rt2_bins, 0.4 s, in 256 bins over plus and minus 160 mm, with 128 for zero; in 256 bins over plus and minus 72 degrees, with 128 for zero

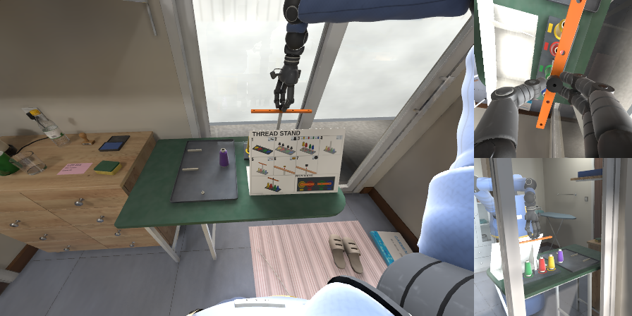R 814 -381 304, 0 0 -100, 100 0 0, 20, tips 0 -22 177, 15 21 178, -15 20 178. Base. Camera 138 -23 637, 72 -14 -68, -19 -98 0

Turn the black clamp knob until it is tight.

0 128 128 128 128 128 128 206 128 124 129 128 132 128 128 132 128 128 128 128
